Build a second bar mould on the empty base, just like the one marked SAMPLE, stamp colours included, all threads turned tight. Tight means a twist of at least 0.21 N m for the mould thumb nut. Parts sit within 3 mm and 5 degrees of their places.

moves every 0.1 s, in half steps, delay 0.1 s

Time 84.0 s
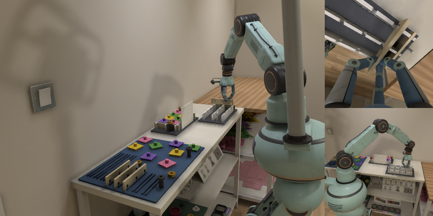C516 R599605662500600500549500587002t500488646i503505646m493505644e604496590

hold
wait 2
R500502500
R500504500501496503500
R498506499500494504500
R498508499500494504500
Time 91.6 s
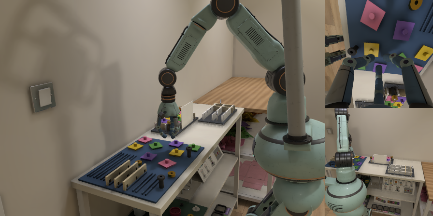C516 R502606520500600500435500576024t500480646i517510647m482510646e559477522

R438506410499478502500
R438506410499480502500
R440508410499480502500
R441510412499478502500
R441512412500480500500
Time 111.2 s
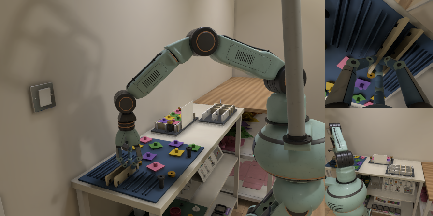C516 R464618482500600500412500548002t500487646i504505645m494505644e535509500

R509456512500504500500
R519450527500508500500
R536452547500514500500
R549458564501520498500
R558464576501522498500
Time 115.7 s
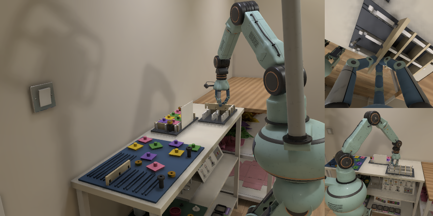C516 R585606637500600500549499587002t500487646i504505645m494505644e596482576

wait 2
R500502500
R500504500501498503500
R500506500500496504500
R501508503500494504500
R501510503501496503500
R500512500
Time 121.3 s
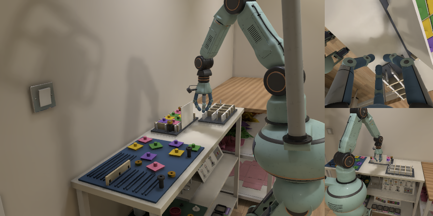C516 R550602597498600501506499600024t500480646i517510646m483510647e583471552

R430504420499476502500
R429504417500476500500
R431504418498476499500
R431504418497476501500
R430504420499476502500
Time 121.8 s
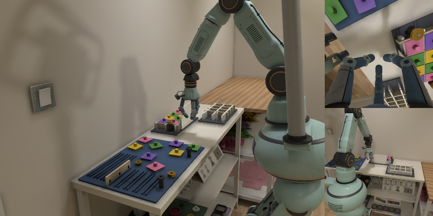C516 R531603574499600500483500598024t500480646i517510646m483510647e574472543

R429506417499476502500
R429506417499476502500
R429504417500476500500
R431504418498476499500
R429506417497476501500
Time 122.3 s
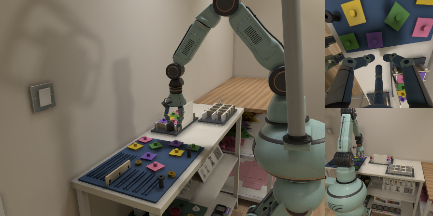C516 R511604551500600500461499592024t500480646i517510646m483510647e565475534

R429506417499476502500
R431504418499476502500
R431504418499476502500
R431506418500476500500
R429506417500476500500
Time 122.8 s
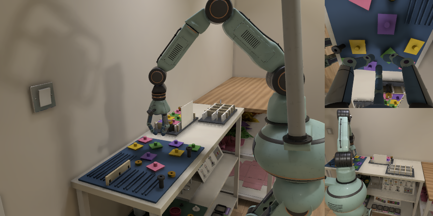C516 R492605528500600500441500580024t500480646i517510646m483510647e554482524

R429506417499476502500
R429504417499476502500
R431504418500476500500
R431508418500476500500
R434510422499478502500
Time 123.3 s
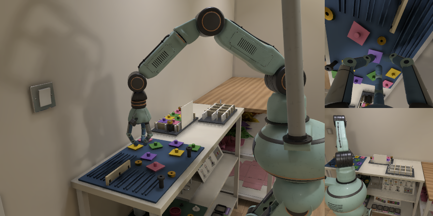C516 R472606505500600501424500565024t500480646i517510646m483510647e543494512

R440512427499480502500
R451516441499482502500
R464524457499486502500
R476526473499492502500
R488522489
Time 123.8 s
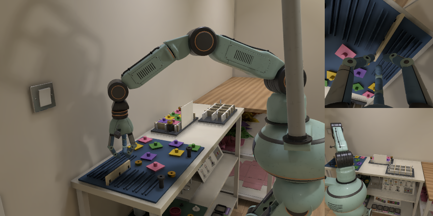C516 R458611488500600501413500550024t500480646i517510646m483510647e534510503

R497516498
R500510500500500500500
hold
R500502500
hold
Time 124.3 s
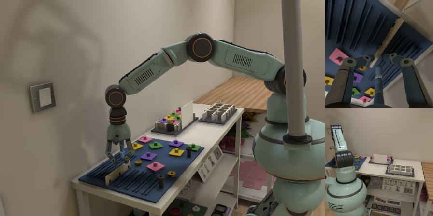C516 R456614486500600500412500548024t500480646i517510646m483510647e533514501

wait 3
R500506500
R499512502
R501518503
R502520501497500501500t500504500i496498500m504497500
R500516500
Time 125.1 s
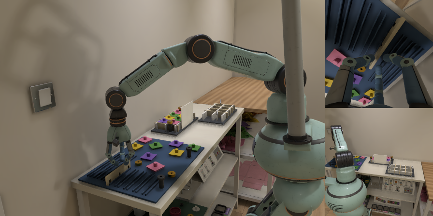C516 R456617486500600500412500548024t500480646i517510646m483510647e532516502

R500512500500500500500t500504500i496498500m504498500
R500508500t500504500i496497500m505498500
Rt500504500i496497500m505498500
Rt500505500i496497500m505497500
Rt500499500i496497500m500499500
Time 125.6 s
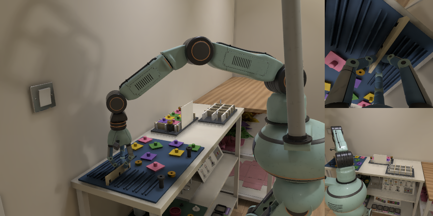C516 R456620486500600500412500548013t500486647i512507647m488507647e531517502

Ri495497499
Ri495496499
Ri495496499
Ri495496500
Rt500508497i492495495m509495495
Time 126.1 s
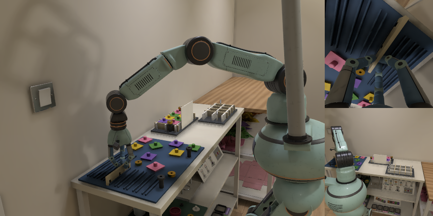C516 R456620486500600500412500548010t500484647i508505647m488506647e531517502

Rt500520490i479487483m523487484
R500500500t500529481i469481468m533481471
R500494500t500530479i468480466m532481469
R500486500t500530480m532481470
R500474500
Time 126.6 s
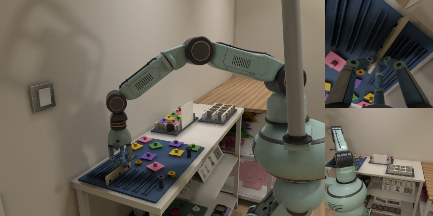C516 R456619486500600500412500548002t500487646i504504645m494505644e532517502

R502464501
R507448508500498500500
R514438519500494500500
R529434542500486500500
R542436560500480500500
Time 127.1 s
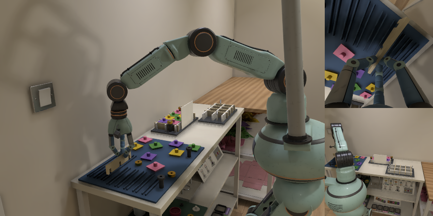C516 R458608488500600500411500546002t500487646i503505645m494505644e535508503

R552444570501478498500
R559454579501476498500
R562464582499474497500
R562468585499474497500
R564472586501474498500
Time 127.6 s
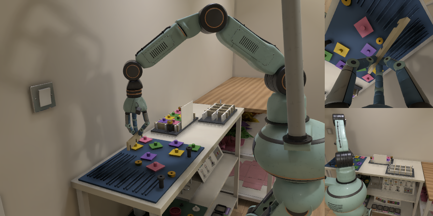C516 R472594508499600499404499527002t500487646i503505645m494505644e547488514

R564476586501472498500
R564480586501472498500
R564484586501474498500
R566486587501474498500
R565486589501472498500
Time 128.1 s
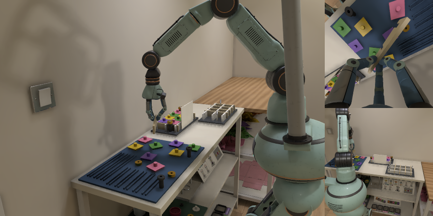C516 R490588531499600499400499501002t500487646i503505645m494505644e561476524

R563486588501472498500
R564488586501474498500
R564488586501474498500
R563490588501472498500
R564490586501472498500
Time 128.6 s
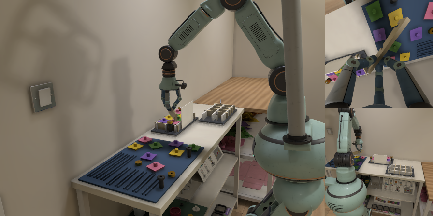C516 R508584555500600499403500476002t500487646i503505645m494505644e573469532

R564492586501474498500
R564492586502474501500
R565496589501472498500
R563496588501472498500
R562498587501474498500
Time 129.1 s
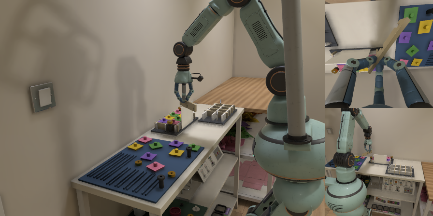C516 R526582579500600499413499451002t500487646i503505645m494505644e582466539

R564500586503474499500
R566502587503472499500
R565506589501472498500
R563512588500474500500
R562518585500474500500
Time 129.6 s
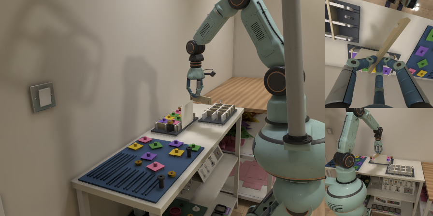C516 R544582603500600499429499430002t500487646i503505645m494505644e586468548

R563524583503474499500
R559534579503474499500
R551546572501478498500
R539558554501484498500
R524562531503490499500
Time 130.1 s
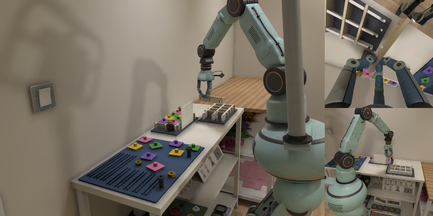C516 R561590625500600499447499415002t500487646i503505645m494505644e588475563

R511558513
R501548503
R498532499500500500500
R500518500
R500510500
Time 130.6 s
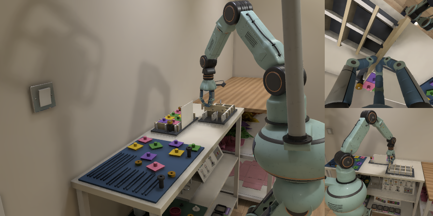C516 R564604630500600500451500413002t500487646i503505645m494505644e587482571

R500506500
hold
hold
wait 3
R498502499500498500500
R499504497501496498500
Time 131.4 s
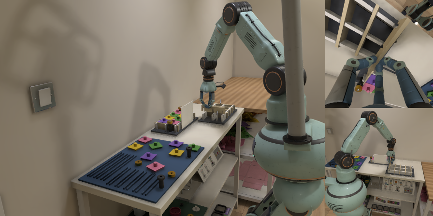C516 R564606630500600500451500413002t500487646i503505645m494505644e586483572

R499506497499494497500
R498508499499494497500
R498510499
R498510499
R500510500501500498500
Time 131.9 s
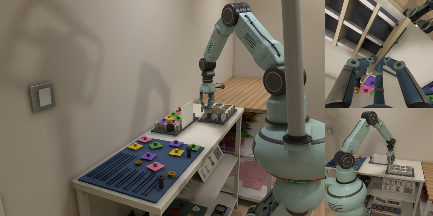C516 R564608629502600500455500411002t500487646i503505645m494505644e585484573

R500510500
R500510500
R500512500
R500510500
R500510500
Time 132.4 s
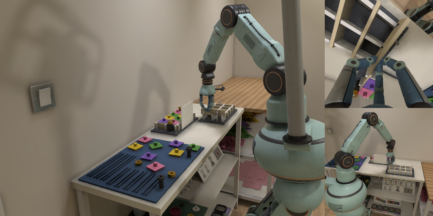C516 R564611629502600500455501411002t500487646i503505645m494505644e584486574

R501510498
R500510500
R500510500
R500510500
R500510500
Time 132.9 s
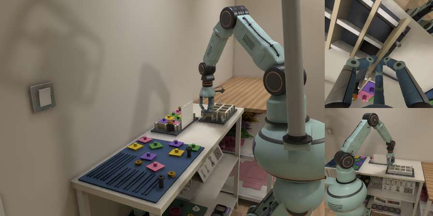C516 R564614629502600500455501411002t500487646i503505645m494505644e584487575

R500510500
R500510500
R500510500
R500510500
R500510500
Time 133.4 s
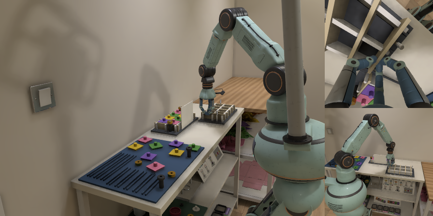C516 R564617629502600500455501411002t500487646i503505645m494505644e583489576

R500508500
hold
R500500500
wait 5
Rt500520489i478485481m522486483
R500498500t500505498i494496497m506496497
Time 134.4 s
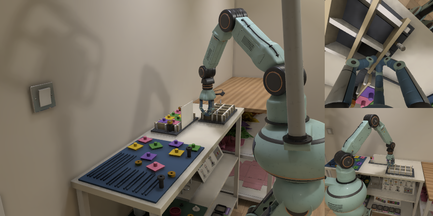C516 R564618629502600500455501411002t500487646i503505645m494505644e583489577

Rt500498500i501501500m499501500
Rt500497500i503502500m497502500
R500498500t500495499i506503499m495503499
R500496500t500495500i509503500m494503501
R500496500i509503500
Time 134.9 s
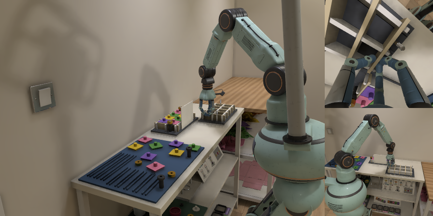C516 R564617629502600500455501411009t500483646i507507646m491507645e583489577

R500498500t500500501i507502501m496501502
Rm497501501
Ri502500501
Rt500501500
hold
